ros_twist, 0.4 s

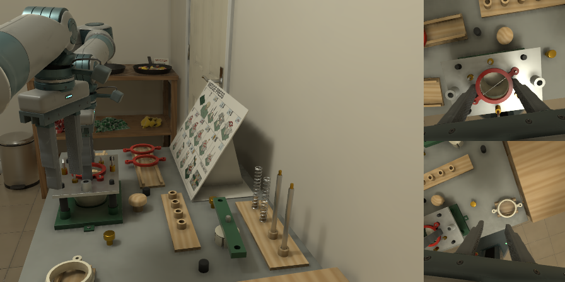R 441 -265 1017, 0 1 -100, -50 -86 -1, 52. L 461 -1 910, 0 0 -100, -1 -100 0, 87. Base. Camera 536 -932 1326, 25 90 -35, 97 -25 4

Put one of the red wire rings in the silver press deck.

right_twist: {linear: {x: 0.000, y: 0.000, z: 0.000}, angular: {x: 0.00, y: 0.00, z: 0.00}}
right_gripper: {position: 0.052}
left_twist: {linear: {x: 0.002, y: -0.001, z: 0.004}, angular: {x: 0.00, y: 0.00, z: 0.00}}
left_gripper: {position: 0.099}
cmd_vel: {linear: {x: 0.000, y: 0.000}, angular: {z: 0.000}}
